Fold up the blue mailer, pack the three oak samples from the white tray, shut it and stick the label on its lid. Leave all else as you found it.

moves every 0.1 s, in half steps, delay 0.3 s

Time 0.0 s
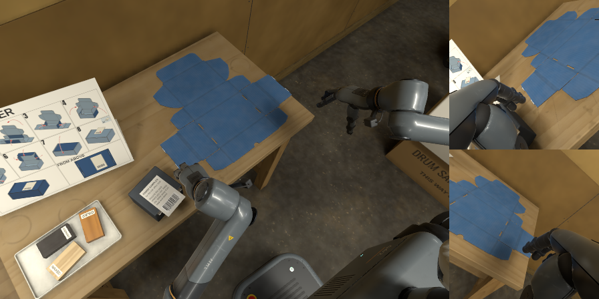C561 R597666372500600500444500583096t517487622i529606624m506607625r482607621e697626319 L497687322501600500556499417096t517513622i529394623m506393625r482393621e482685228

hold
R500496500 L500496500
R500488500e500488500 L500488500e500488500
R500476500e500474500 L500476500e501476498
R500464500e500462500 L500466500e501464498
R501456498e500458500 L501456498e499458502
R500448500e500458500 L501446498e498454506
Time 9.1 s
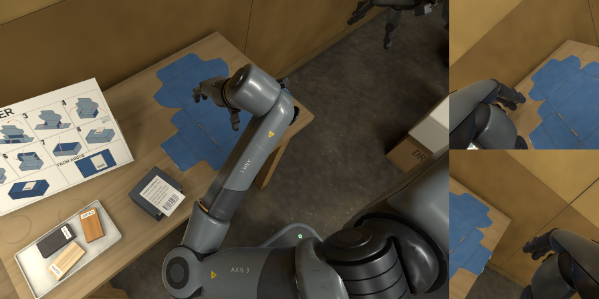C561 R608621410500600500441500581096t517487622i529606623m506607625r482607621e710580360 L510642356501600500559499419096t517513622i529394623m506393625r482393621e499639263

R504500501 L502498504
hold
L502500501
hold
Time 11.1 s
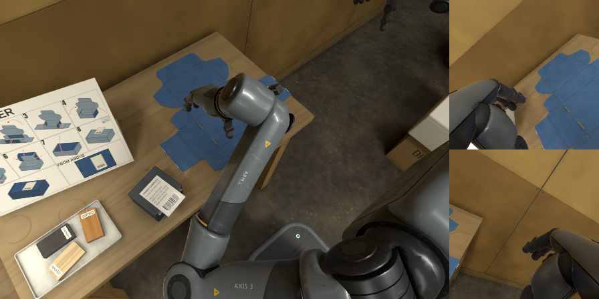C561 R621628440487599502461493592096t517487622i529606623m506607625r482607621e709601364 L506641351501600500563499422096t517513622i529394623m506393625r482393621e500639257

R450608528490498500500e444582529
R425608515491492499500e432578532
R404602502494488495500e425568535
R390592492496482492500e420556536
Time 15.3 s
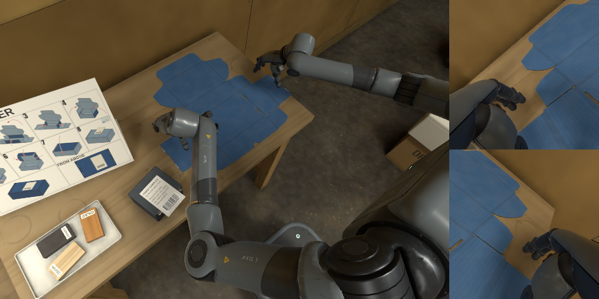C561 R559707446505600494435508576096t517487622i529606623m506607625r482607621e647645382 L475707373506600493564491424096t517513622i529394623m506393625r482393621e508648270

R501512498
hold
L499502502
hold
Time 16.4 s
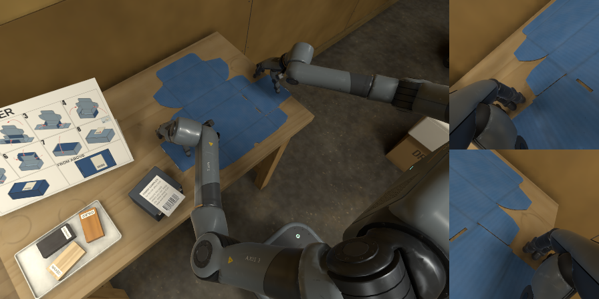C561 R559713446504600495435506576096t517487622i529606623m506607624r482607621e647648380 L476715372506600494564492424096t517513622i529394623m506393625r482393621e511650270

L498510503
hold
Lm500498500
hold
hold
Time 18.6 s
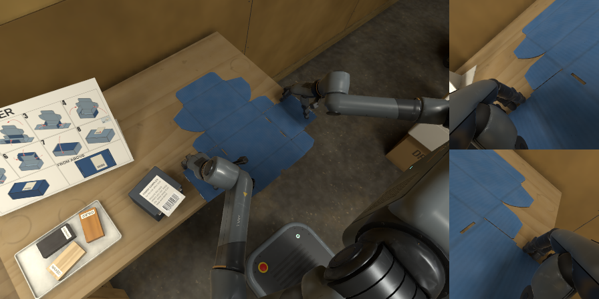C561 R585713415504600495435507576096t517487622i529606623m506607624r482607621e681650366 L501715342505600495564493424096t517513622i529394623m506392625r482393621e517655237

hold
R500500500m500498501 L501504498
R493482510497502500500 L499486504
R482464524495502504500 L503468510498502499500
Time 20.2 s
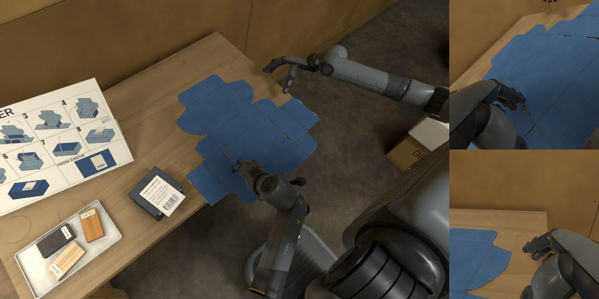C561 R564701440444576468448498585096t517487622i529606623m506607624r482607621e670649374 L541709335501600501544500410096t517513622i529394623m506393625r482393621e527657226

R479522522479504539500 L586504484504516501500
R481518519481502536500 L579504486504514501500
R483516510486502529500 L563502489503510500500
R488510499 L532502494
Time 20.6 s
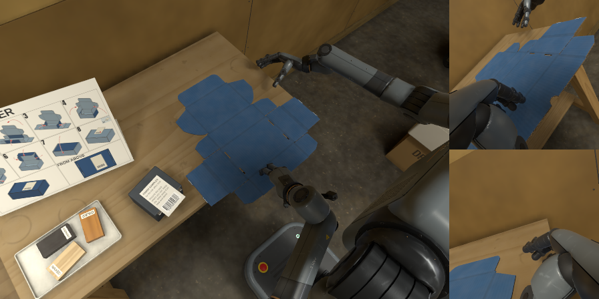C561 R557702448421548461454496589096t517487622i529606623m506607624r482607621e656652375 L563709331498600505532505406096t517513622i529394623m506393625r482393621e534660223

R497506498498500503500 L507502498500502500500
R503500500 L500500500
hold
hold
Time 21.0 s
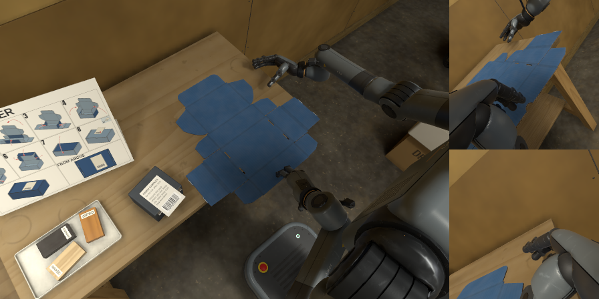C561 R553704449414531459455496589096t517487622i529606623m506607624r482607621e640651377 L573710329498600507527507404096t517513622i529394623m506393625r482393621e539661222

hold
hold
R500500500
L500498500
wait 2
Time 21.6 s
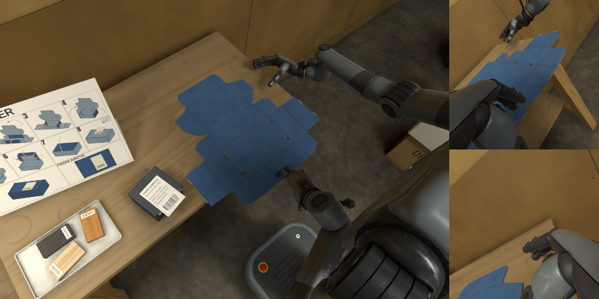C561 R554704449414530458455496589096t517487622i529606623m506607624r482607621e640650377 L573710329498600507527507404096t517513622i529394623m506393625r482393621e539662223

hold
Lt503498501i500498499
Lt530479503i501494497m500493499r500498499
Lt555449492i503477487m500481495r499488495
Lt554423472i503469480m500470490r498481491
Lt520413455i503472478m500470485r497469480
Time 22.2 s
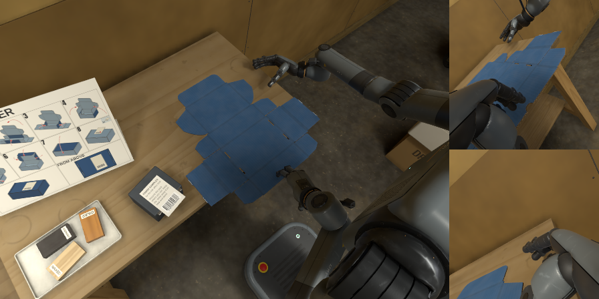C561 R554704449414530458455496589096t517487622i529606623m506607624r482607621e640650377 L573709329498600507527507404096t518513622i529394623m506393625r482393621e539662223

Lt487432460i502487487m500476483r498480486
Lt476462478i501494494m500486487r499490492
Li501496495m500493492r499493493
Lt492495498m500497497
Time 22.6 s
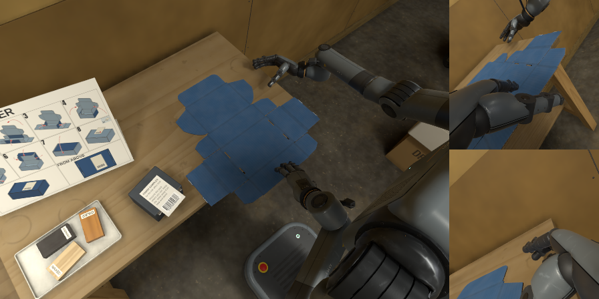C561 R554704449414530458455496589096t517487622i529606623m506607624r482607621e640650377 L573709329498600507527507404055t583435596i532365606m506362615r480371610e539662223

R496502499 L501516498t499499499i500500499
R488508496499500502500 L502550497i501496495e499500502
R485510494 L502572497e503502502
R491506496499500502500 L501566498503500500500t499500500e506504502
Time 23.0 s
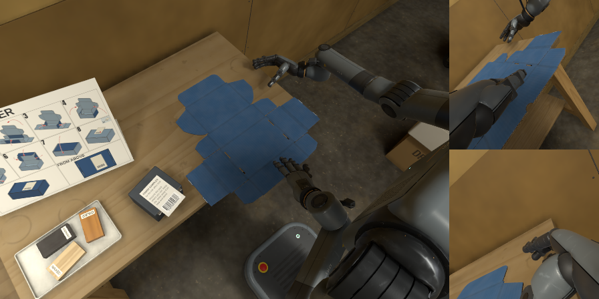C561 R554704449414530458455496589096t517487622i529606623m506607624r482607621e640650377 L573709329498600507527507404026t560397574i533361601m506348601r478356598e539662223

L503554500507500500500t498499500e508502499
L502544501509500501500e508502499
R500498500 L499542502510500503500e510502500
L496542505510500503500e509504501
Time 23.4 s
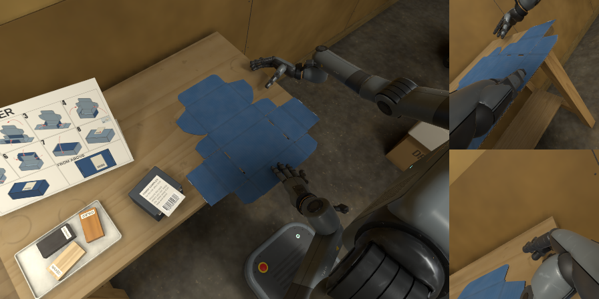C561 R551705449414529458455497589096t517487622i529606623m506607624r482607621e636649378 L574722329498600507527507404027t560397574i533360600m506347601r478355597e540662223

R487500491 L496534505506500502500m500502502
R464500471499500504500 L499518502503500500500
R445500453498500506500 L500504500
R437500447496500505500
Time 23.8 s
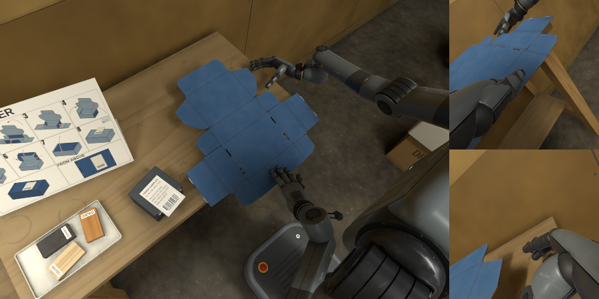C561 R552705449414529458455496589096t517487622i529606623m506607624r482607621e636649378 L574731330496599515526516405027t559397573i533360600m506346600r478355597e542663223

R437502447496500505500 Lm500501502
R439502448498500506500
R449500458 L498490503m500502502
R472502477499500502500 L491470509496500499500m500501500
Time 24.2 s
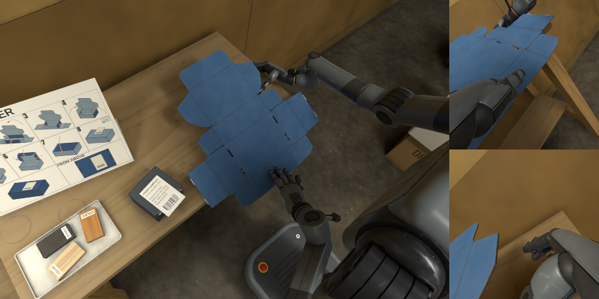C561 R541705440413526457455496589096t517487622i529606623m506607624r482607621e636654372 L574733330496599517526517405027t559397573i533360600m506347601r478355597e542663223

L481452519491500499500m500501500
L469442536
L456444550m500499500e465502534
L445454559m500499499e460502545
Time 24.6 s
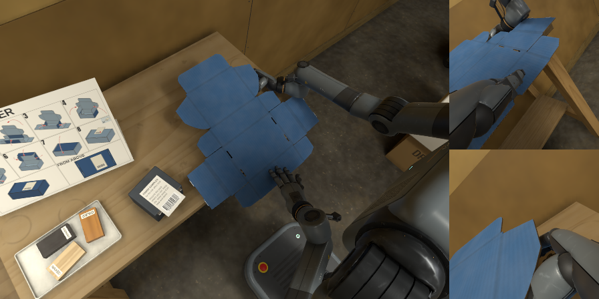C561 R531705432413523457455496589096t517487622i529606623m506607624r482607621e633657368 L573730330496599516526517405026t559397573i533360600m506348603r478355597e541662223

L438466564e462502549
L437476566e465500548
L445488559e471500546
L463508547e485502538
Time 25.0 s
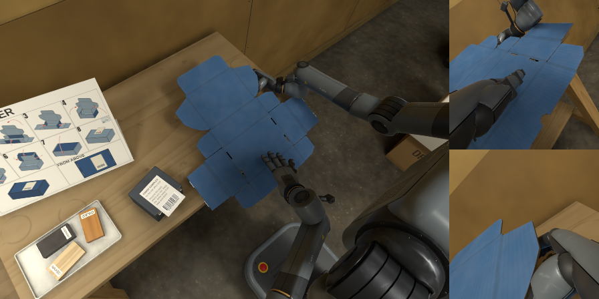C561 R531705432412523457455496589096t517487622i529606623m506607624r482607621e633657368 L564719340496599513526514405027t559397573i533360600m506347602r478355597e535663229

L481528533e499506529
R501498498 L495542524e511510523
L501552518m500501502e517514520
Rt501500500 L505558516m500501502e519514521
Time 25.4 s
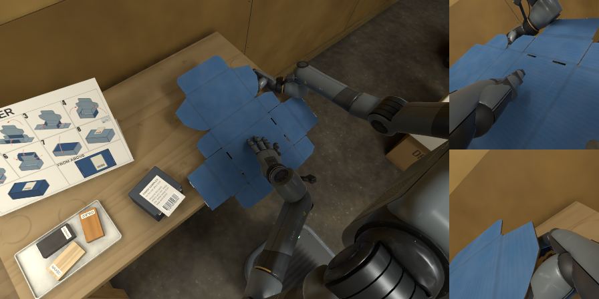C561 R531705432413523457455496589096t517487622i529606623m506607624r482607621e633657368 L552717353496599513526514404026t559397573i533360600m506347601r478355597e529663239

L505554514m500502503
Rt503499500 L505536506i500499499m500504505
Li500500499
Rt503498500 Lr500502503
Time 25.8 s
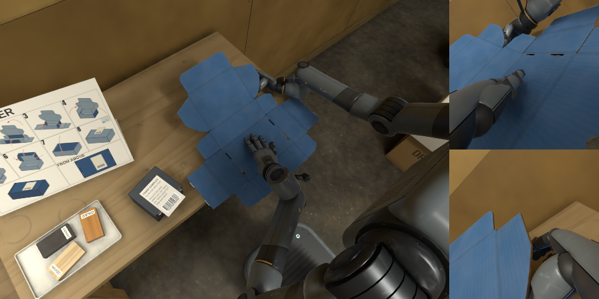C561 R532705431413523457455496589096t515488622i529606623m506607624r482607621e633657368 L552726358495599516527517405029t559397573i533357597m506344598r478354595e532666243

Li500502501m500507508r500503503
R505494496501498496500t503499500 Li500502501
R520478480501494488500 Li500502501m500507509
R531466461503490482500 L501520496i500502501r501504505
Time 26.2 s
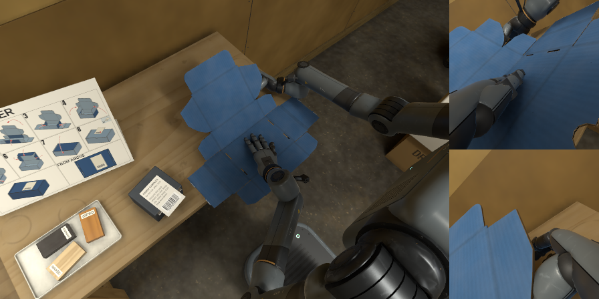C561 R532705431413522457455496589096t516488622i529606623m506607624r482607621e633657368 L552728359495598518527519406031t559397573i534355594m506343596r478353594e534666244

R536464447505486479500t502498499 Li500503501m500508510r500504504
R537474443508486479500t502497499e599486510 Li500502501m500508509r501504505
R540488442510486480500e590480509 Li500501499m500508510r501505505
R540502442511488481500t501495498 Li500503502m500509510
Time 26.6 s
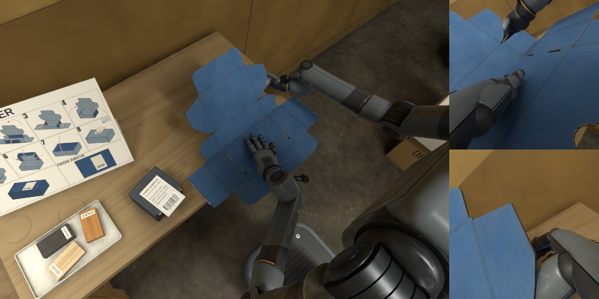C561 R535701427416529454451498587096t517489622i529606623m506607624r482607621e645660366 L552728359495598519527520406031t559397573i534356595m506343597r478354594e534666244

R540516445510492483500 Lm500510511
R539530449511496485500 L501518496i500503503r501507508
R539542454509498487500 Li500503503m500512512r501507508
R531542464507498490500t498496499 Li500502504m500513513r501507508
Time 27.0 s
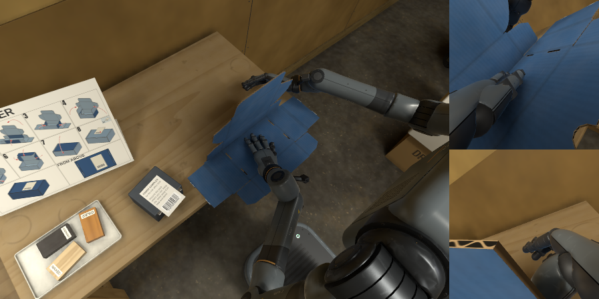C561 R545698414427545449443499582096t519490623i529606623m506607624r482607621e664656368 L552728359495598519527520406030t559397573i534356593m506343597r478354594e534666244

R517526480t497496499 Li500502504r501505507
R497512498500494497500t494494498 Lr501506507
R468488524501486498500t491490496 Li500501501m500512512r501505506
R447470546502482501500t490490496 Li500502502m500512513r501506506
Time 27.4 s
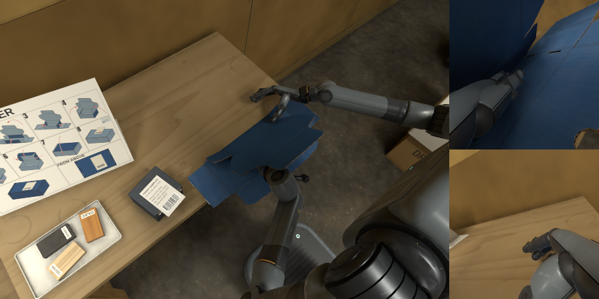C561 R553705405432555451441499581096t523493623i529606623m506607624r482607621e673656364 L552727359494598519526520406029t559397573i533357595m506345599r478356596e534666244

R438472564502488501500t492495498 Lr501505505
R442488569502494501500 Li500501502m500513513
R445510569t498502500 Lm500514514
R459524569501500498500t501501501 Li500502502
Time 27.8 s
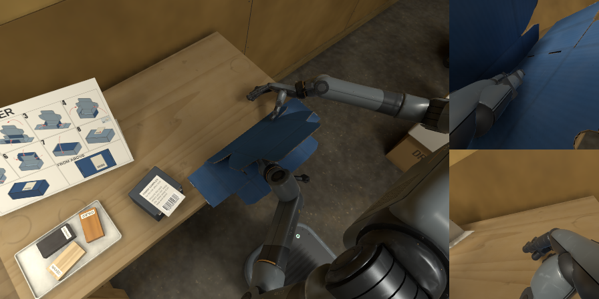C561 R548702408437556445434500576096t517487621i529606623m506607624r482607621e667654370 L552727359494598519526520406029t559397573i533357595m506346599r478356597e534667244

R491526567502500494500t503501501 Li500502503m500514514
R525520568501498491500 Li500502503
R554516569503498490500 Lm500515514r500504504
R567512568502498487500 Li500502502
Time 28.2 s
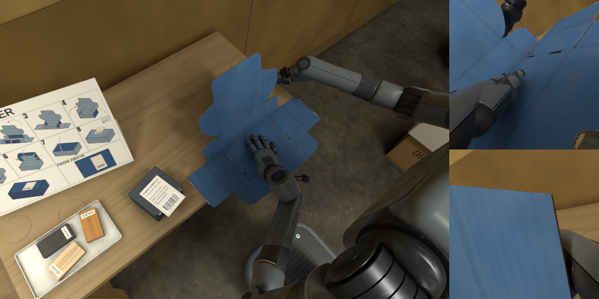C561 R537703423439556444432500573096t514487621i529606623m506607624r482607621e647652376 L552727359494598519526520406028t559397573i533357596m506346600r478356598e534666244

R571508559502496484500 Li500501501m500515515
R567502544501494481500 Li500502501
R559494514500490476500 Li500502502r500503503
R551488488500488470500e561482515
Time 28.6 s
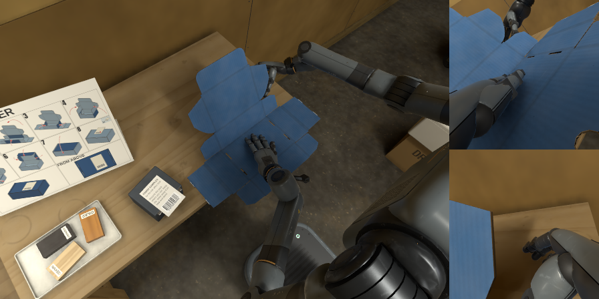C561 R547706437444561444431504572096t516488622i529606623m506607624r482607621e641647381 L552727359494598520526520406028t559397573i533357597m506346600r478357598e534666244

R547484473499488467500e568478512 Li500502503
R543484465500488466500 Li500502502
R541484463500486466500
R540482462498486466500
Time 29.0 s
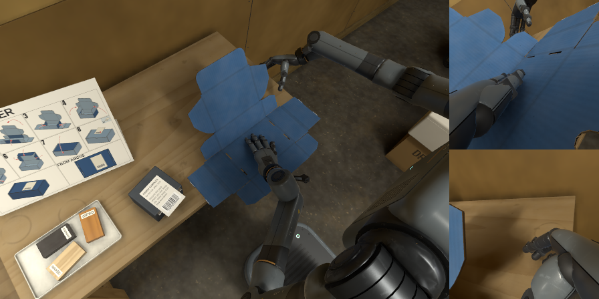C561 R560705440460570441428516568096t516487622i529606623m506607624r482607621e649642385 L552727359494598520526520406028t559397573i533357596m506346600r478356597e534667244

R539484464498486466500 Lr500503504
R532488469498488472500 Li500502503
R516492485
R504498498498498496500 Lr500503503
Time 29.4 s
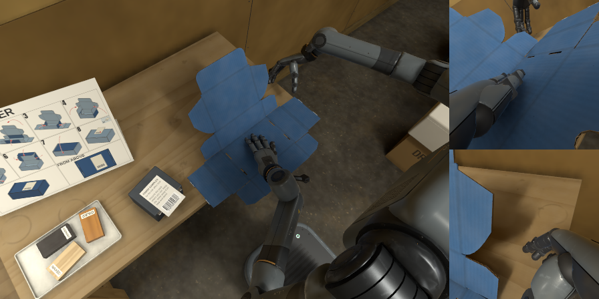C561 R571702432484577439429534561096t516487622i529606623m506607624r482607621e660637387 L552727359494598520526520406028t559397573i533358596m506346600r478356597e534666244

Li500502502r500502503
Lm500516514
Lr500502502
Lm500517515r501505505
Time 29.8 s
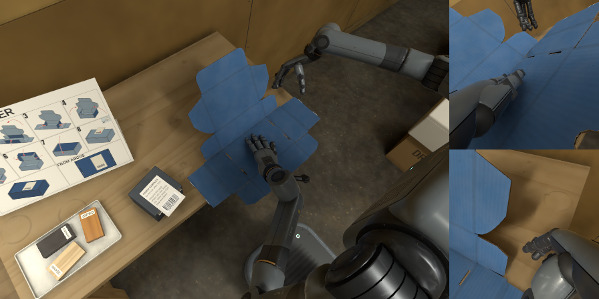C561 R576700427497578438431543558096t516487622i529606623m506607624r482607621e663634388 L552727359494598520526520406028t559397573i533357597m506346600r478356598e534666244

R495502504
Lm500517516r500502502
Lm500518516
R498502503
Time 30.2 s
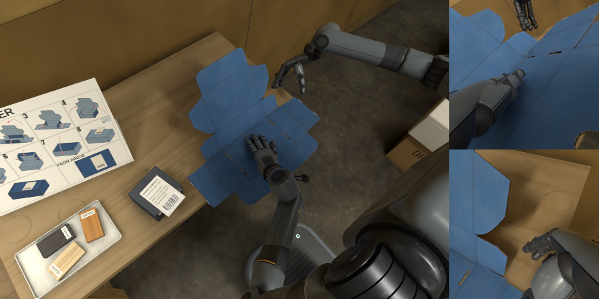C561 R576700428497578437431543558096t516487622i529606623m506607624r482607621e663634388 L552727359494598520526520406028t559397573i533358597m506347600r478356598e534666244

Lr500502502
hold
Lm500518517r500502501
Lm500519517
Li500501501m500518517r500502502
Lr500500501
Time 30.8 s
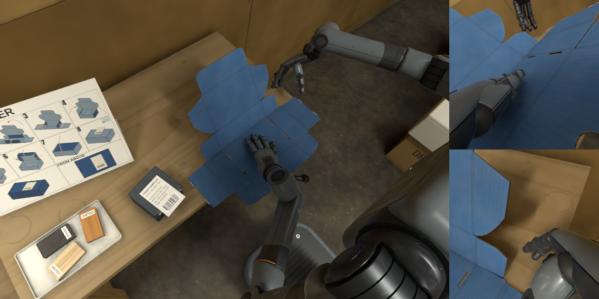C561 R575700428497578437431543557096t516487622i529606623m506607624r482607621e662634388 L552727360494598520526520406028t559397573i533358597m506347600r478356597e534666244

Lm500519517
Lr500502503
Lr500502502
hold
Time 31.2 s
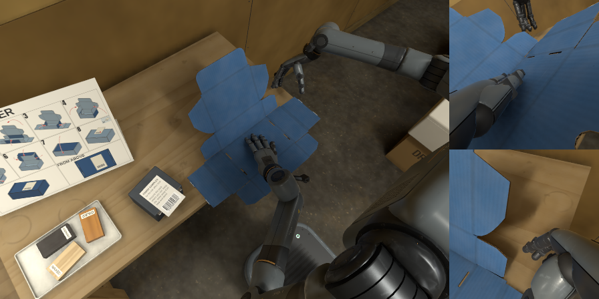C561 R575700428497578438431543558096t516487622i529606623m506607624r482607621e662634388 L552727359494598520526520406028t559397573i533357596m506346600r478356597e534666244

Lm500519517
hold
Lm500520518
Re495518489
Re488542476
Re481554469 Lr500501501
R499504502e475556467
R499504502e469552465
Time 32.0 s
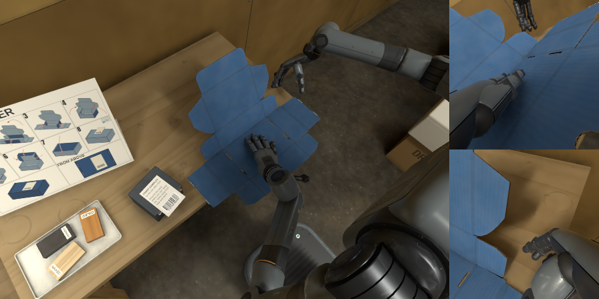C561 R575700428497578438431543558096t516487622i529606623m506607624r482607621e661635387 L552727359494598520526520406028t559397573i533358596m506347601r478356597e534666244

Re463548463 Lr500501502
Re457542464 Lm500521518
R499504502e452538465 Lr500501501
R500504500e454530469 Lr500501501
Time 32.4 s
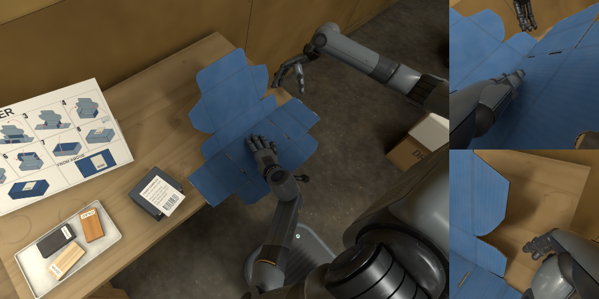C561 R575700428497578438431543558096t516487622i529606623m506607624r482607621e656647380 L552727359494598520526520406028t559397573i533358596m506346601r478356597e534667244

Re471516482
Lm500521518
Li500500501
hold
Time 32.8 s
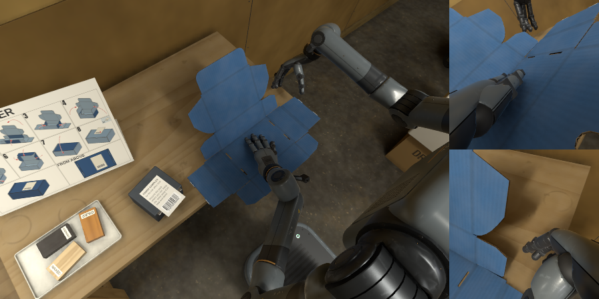C561 R575700428496578438431543558096t516487622i529606623m506607624r482607621e647655372 L552727360494598520526521406028t559397573i533358597m506347601r478356597e534666244

hold
Li500500499
Li500501501r500501500
Li500500499r500501500
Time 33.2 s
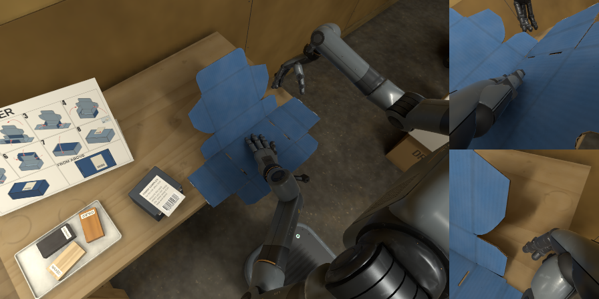C561 R576700428497578438431543558096t516487622i529606623m506607624r482607621e646656372 L552727360494598520526521406028t559397573i533357597m506347601r478356598e534666244

R491510486 Li500500499r500500499
R477524456 Lr500499500
R479524437498502499500
R499506440 Li500499498
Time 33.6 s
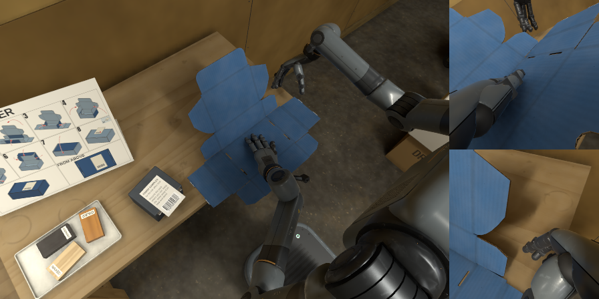C561 R575700428497578438431543558096t516487622i529606623m506607624r482607621e646656372 L552727360494598520526521406028t559397573i533358598m506347601r478357597e534666244

R516484445500502500500
R521470444 Li500499498
R510468438 Li500499498r500500499
R490472436 Li500499497
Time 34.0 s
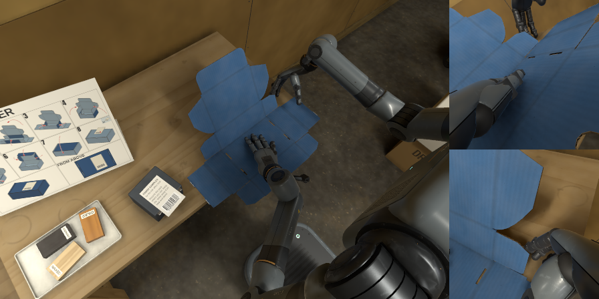C561 R573703417497578438431544558096t516487622i529606623m506607624r482607621e649661364 L552727360495598520526521406028t559397573i533358598m506347601r478355597e534666244

R467482436 Li500499497r500501500
R448494442 Li500499497
R475502450 L500504493482498494500i500498496
R538506458i500499500 L500464493476498492500i500498495
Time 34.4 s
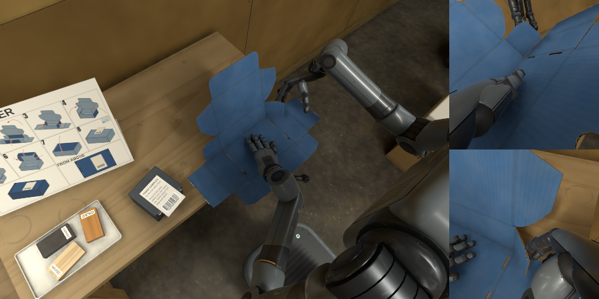C561 R575696403496578438432543559096t516487622i529607623m506607624r482607621e655665356 L552727360494598520526521406028t559397573i533358598m506347601r478356597e534666244

R591510467495506504500i500499500 L501436496467494488500i500497495r500499500
R611510477487514511500 L506430499454488481500i500499498m500518513e468492564
R614510486481520516500i500501500 L509432504446486478500i500501502m500509506e479494586
R613514498476526520500 L507436510443486476500m500489492
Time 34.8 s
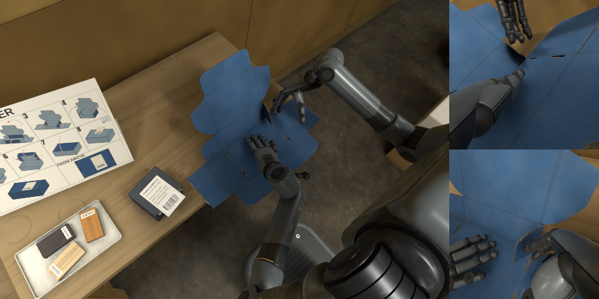C561 R572696392496578438432543559096t516487622i529606624m506607624r482607621e657668349 L552723359496599515528515405025t559397573i533357596m506354609r478356597e532666245

R604522497471532523500 L502440514443484476500m500483487
R589532486470534528500 L500442517445484477500m500484487
R576540477470536530500 L500444517445484477500m500490491e510476609
R567548469469538532500e520488425 L497446518445484477500m500493493e491458607
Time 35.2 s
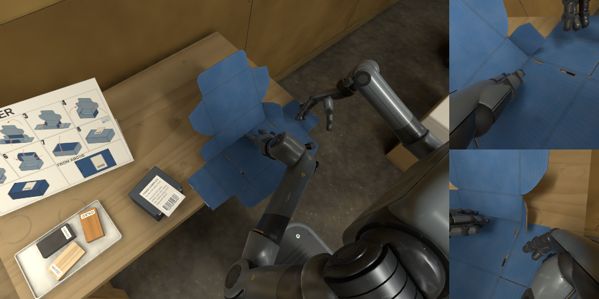C561 R596698388478569431436543563096t516487622i529607623m506607624r482607621e672668333 L553709359512597481537478410018t559397573i533357596m506367618r478355597e528665260

R553556464470538530500e527482436 L495458516457488481500e482456583
R539562464473534530500e527480450 L496478509479494492500e488474541
R525568462477530528500e521484468 L499494502494498498500
R515576459480526527500e517488483
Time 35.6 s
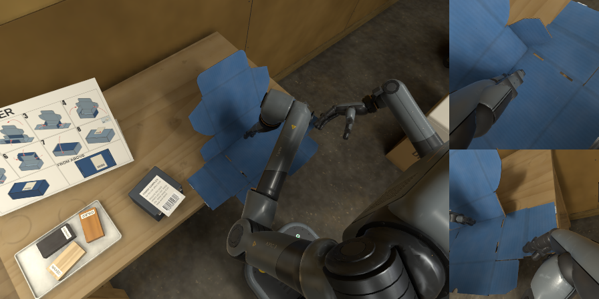C561 R612705384446544428444545569096t516487622i529606623m506607624r482607621e677667316 L554697361532579447539438431027t559397573i533357596m506349604r478355597e529659283

R506562468486518519500e509494494
R503530485494508508500e503498500
R500508497499502502500
hold
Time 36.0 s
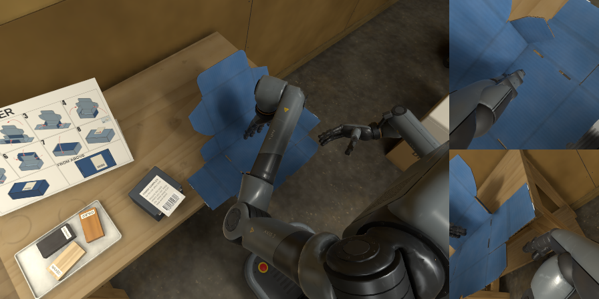C561 R617718376424517437450546573096t516487622i529606623m506607624r482607621e682663308 L554694362536572441537430439028t559397573i533357596m506347602r478355597e527656288

hold
hold
hold
R501498498
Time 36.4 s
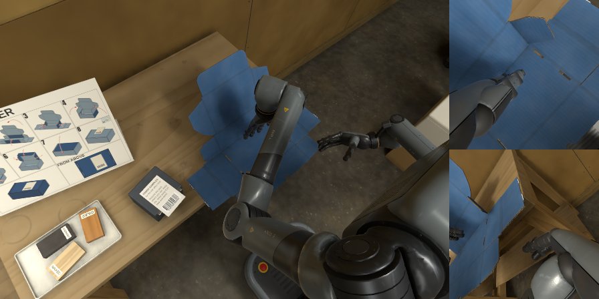C561 R617722375421512440451546574096t516487622i529606623m506607624r482607621e682663308 L554694362536572441538431439028t559397573i533357596m506347602r478355597e527656288

hold
hold
hold
hold
